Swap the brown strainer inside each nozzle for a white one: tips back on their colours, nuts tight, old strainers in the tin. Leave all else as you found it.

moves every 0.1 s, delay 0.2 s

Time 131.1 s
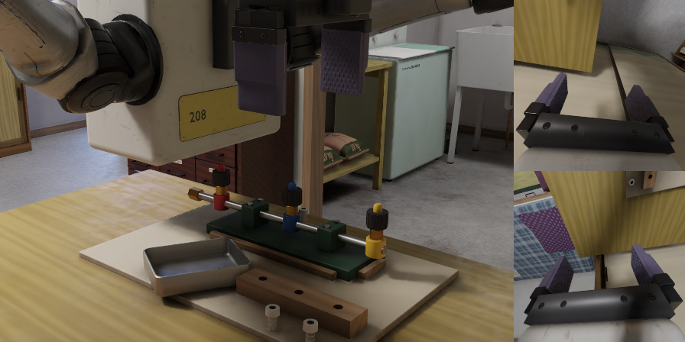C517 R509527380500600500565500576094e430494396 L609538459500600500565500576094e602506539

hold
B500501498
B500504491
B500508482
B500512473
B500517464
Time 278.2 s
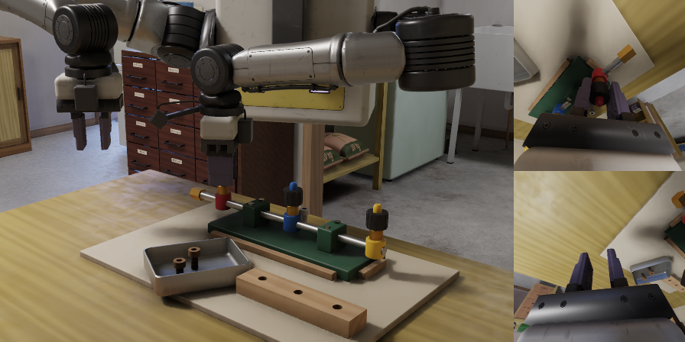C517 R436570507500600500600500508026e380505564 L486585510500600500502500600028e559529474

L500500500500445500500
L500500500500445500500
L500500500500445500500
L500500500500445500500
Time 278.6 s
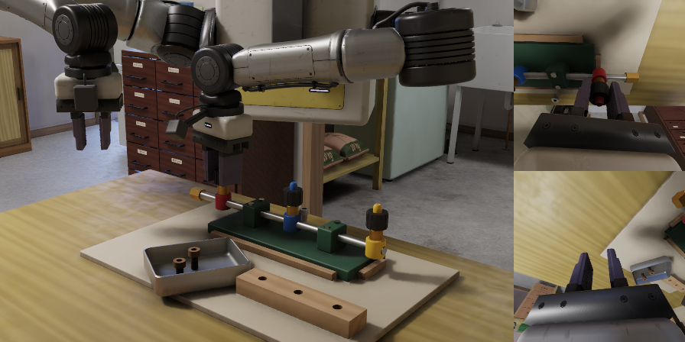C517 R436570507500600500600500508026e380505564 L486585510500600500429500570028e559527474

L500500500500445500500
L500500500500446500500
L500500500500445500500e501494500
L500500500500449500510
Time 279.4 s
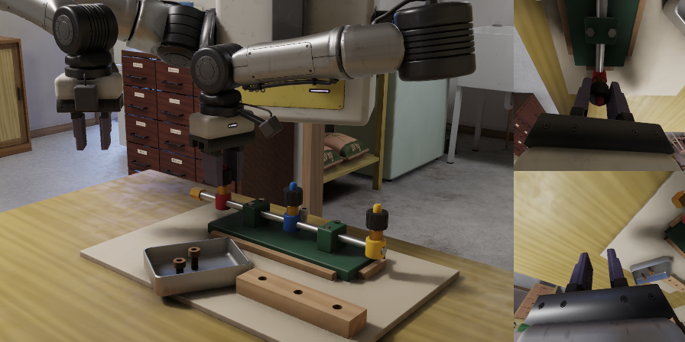C517 R436570507500600500600500508026e380505564 L487585510500600500425500434028e559525475

hold
hold
hold
L500500500500523500500
L500500500500546500500
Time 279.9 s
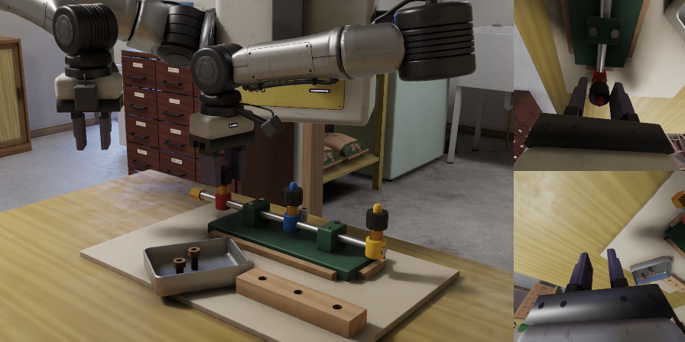C517 R436570507500600500600500508026e380505564 L487585510500600500426500433038e559525475

L500499500500555500500
L500499500500556500500
L500500500500556500500
L500501500500556500500
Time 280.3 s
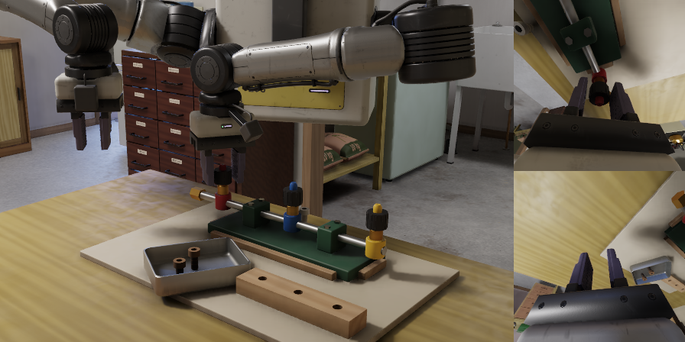C517 R436570507500600500600500508026e380505564 L486585510500600500402500480038e559526475

L500500500500556500500e500500500
L500500500500556500500
L500500500500556500500
L500500500500555500500
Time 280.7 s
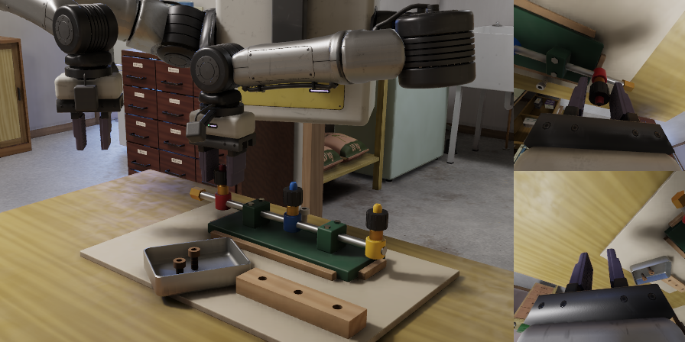C517 R436570507500600500600500508026e380505564 L486585510500600500420500559038e559527474

L500500500500555500500
L500500500500556500500
L500500500500556500500e500499500
L500500500500555500500
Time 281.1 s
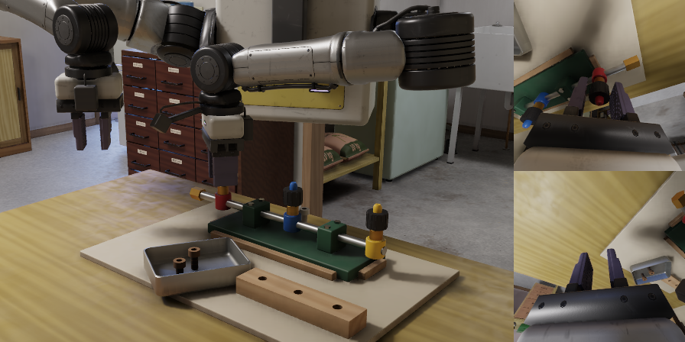C517 R436570507500600500600500508026e380505564 L486585510500600500490500599038e559528474

L500500500500555500500
L500500500500556500500
L500500500500556500500
L500500500500556500500
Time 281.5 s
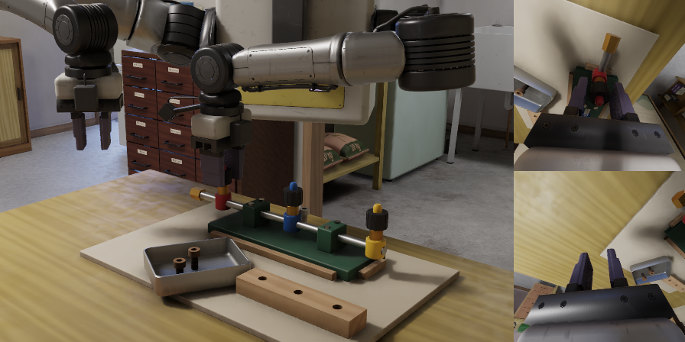C517 R436570507500600500600500508026e380504564 L486585510500600500566500575038e559529474

L500500500500556500500
L500500500500555500500e500498500
L500500500500556500500
L500500500500556500500
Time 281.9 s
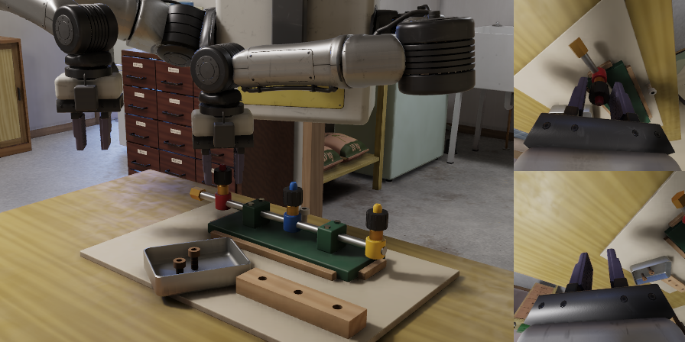C517 R436570507500600500600500508026e380504564 L487585510500600500600500501038e560530474

L500500500500555500500
L500500500500555500500
L500500500500556500500
L500500500500552500500
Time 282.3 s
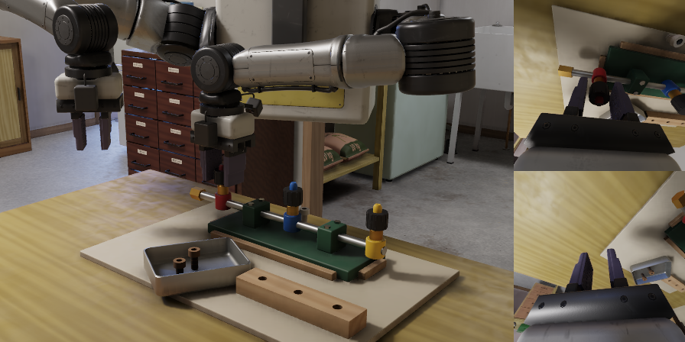C517 R436570507500600500600500508026e380504563 L487585510500600500568500427038e560530474

L500500500500532500500
L500500500500512500500
hold
L500500500500500500462
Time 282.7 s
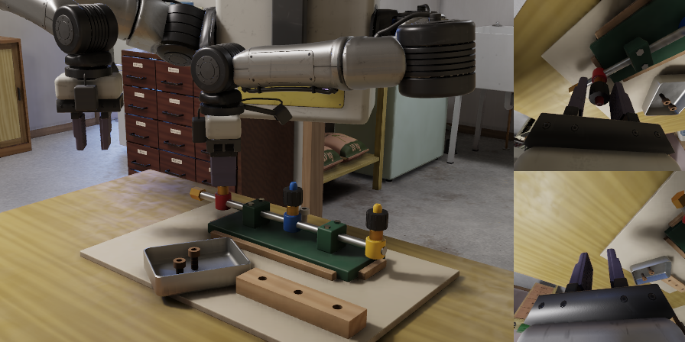C517 R436570507500600500600500508026e380504563 L487585510500600500506500400038e560530474

hold
hold
hold
hold
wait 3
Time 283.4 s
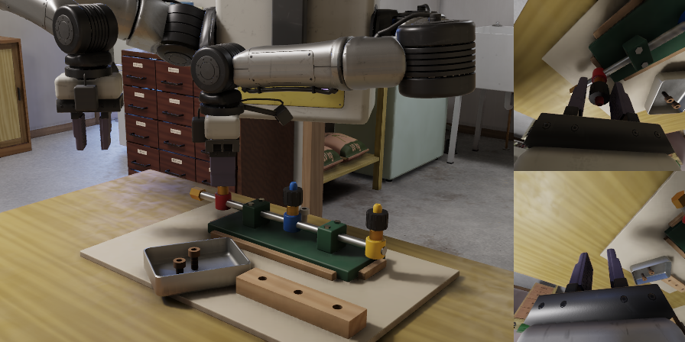C517 R436570507500600500600500508026e380504563 L487585510500600500504500400037e560531474

hold
hold
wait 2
L500500500500477500500
L500500500500454500500e501495500
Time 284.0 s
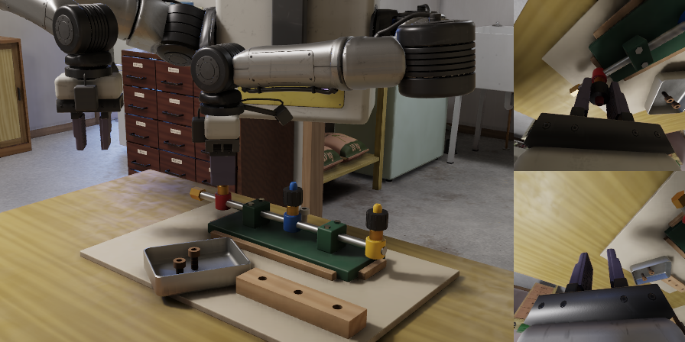C517 R436570507500600500600500508026e380504563 L487585510500600500504500400027e560530474

L500500500500445500500
L500500500500444500500
L500500500500444500500
L500500500500444500500
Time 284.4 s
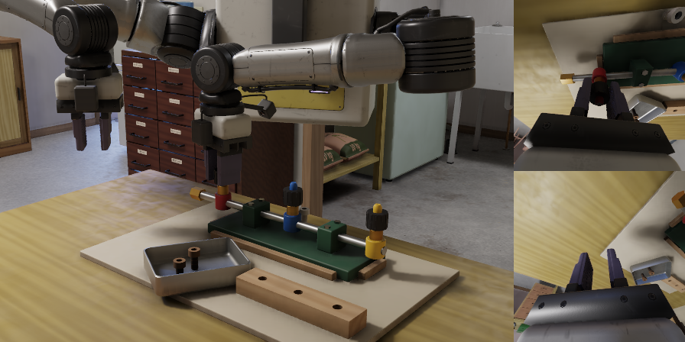C517 R436570507500600500600500508026e380505564 L487585510500600500563500423027e560529474

L500500500500444500500
L500500500500444500500
L500500500500445500500
L500500500500444500500
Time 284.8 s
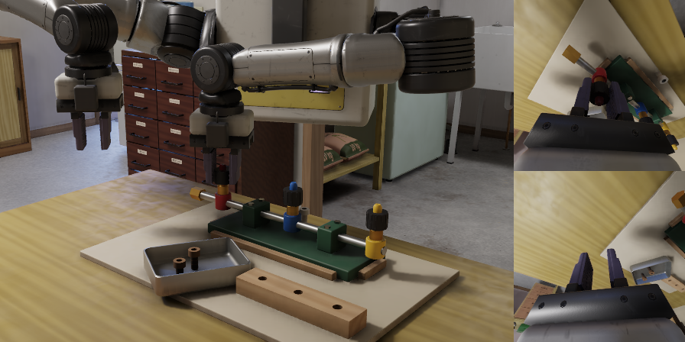C517 R436570507500600500600500508026e380505564 L486585510500600500600500495027e560529474

L500500500500444500500e500496500
L500500500500444500500
L500500500500444500500
L500500500500444500500
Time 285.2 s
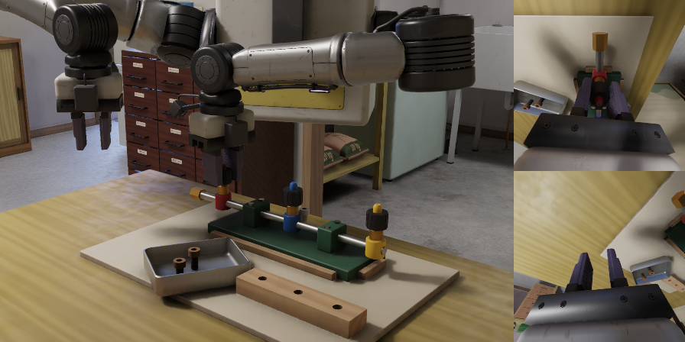C517 R436570507500600500600500508026e380505564 L486585510500600500571500570027e559529474

L500500500500444500500
L500500500500445500500
L500500500500445500500e501494500
L500500500500444500500
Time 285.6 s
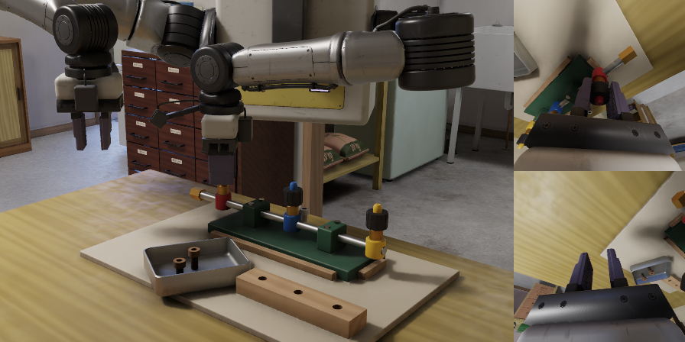C517 R436570507500600500600500508026e380504564 L486585510500600500496500600027e559528474

L500500500500444500500
L500500500500444500500
L500500500500444500500
L500500500500444500500
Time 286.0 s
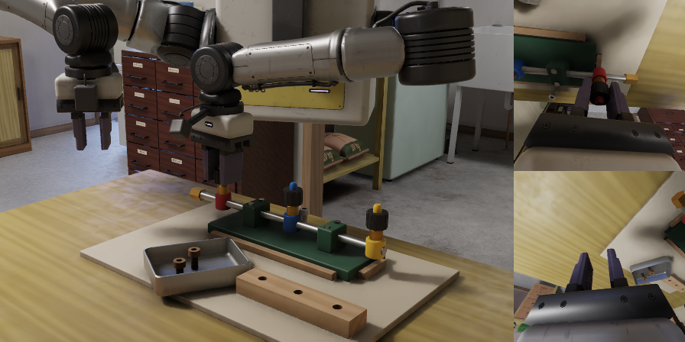C517 R436570507500600500600500508026e380505564 L486585510500600500424500564027e559527475

L500500500500445500500
L500500500500444500500
L500500500500444500500e501494500
L500500500500448500510
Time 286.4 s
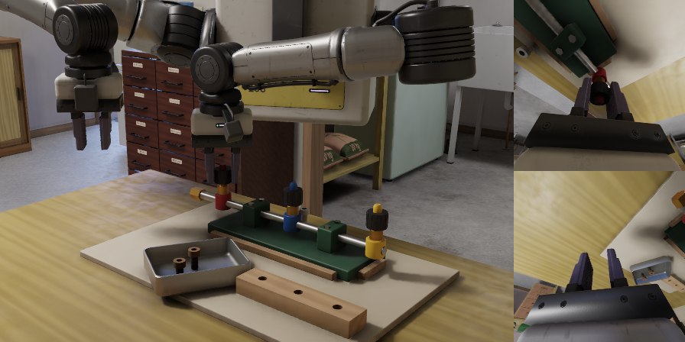C517 R436570507500600500600500508026e380505564 L486585510500600500401500487027e559526475

L500500500500467500500
hold
hold
L500500500500500500500
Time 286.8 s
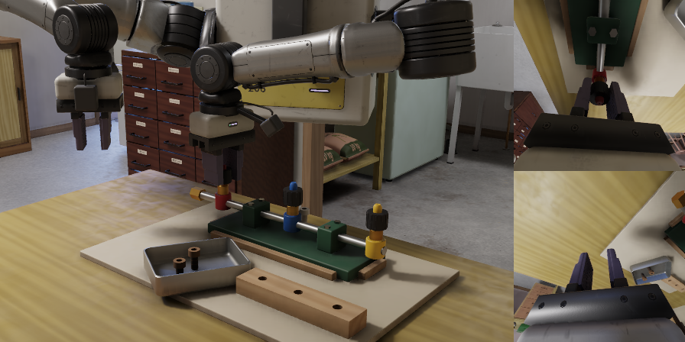C517 R436570507500600500600500508026e380505564 L487585510500600500426500433027e559525475

hold
hold
hold
L500500500500523500500
L500500500500546500500
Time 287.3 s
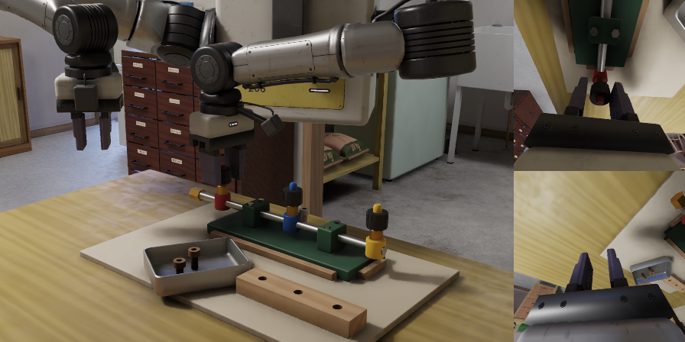C517 R436570507500600500600500508026e380505564 L487585510500600500426500433037e559525475

L500500500500555500500
L500500500500556500500
L500500500500556500500
L500500500500556500500
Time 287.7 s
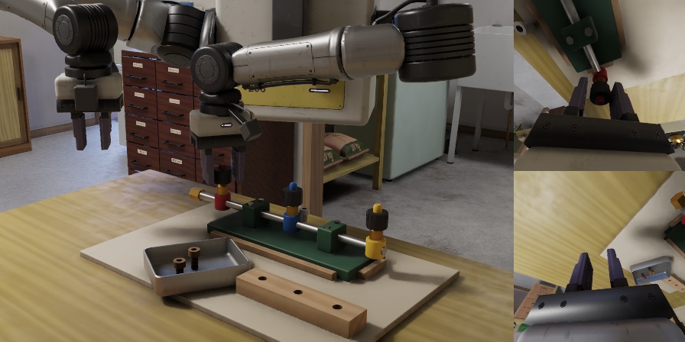C517 R436570507500600500600500508026e380505564 L487585510500600500402500480037e559526475

L500500500500556500500e500500500
L500500500500556500500
L499500500500556500500
L500500500500555500500
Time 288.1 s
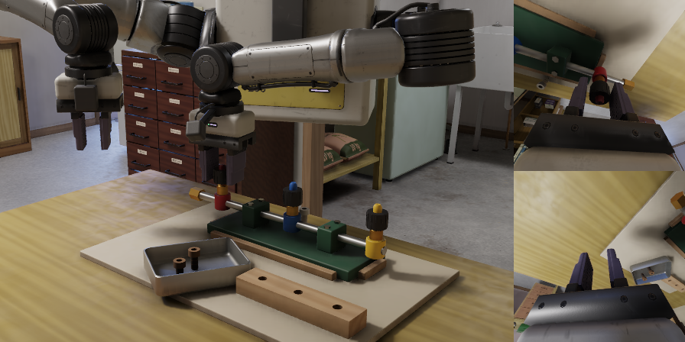C517 R436570507500600500600500508026e380505564 L486585510500600500420500559037e559527474

L500500500500555500500
L500500499500555500500
L500500500500556500500
L500500500500556500500e500500500
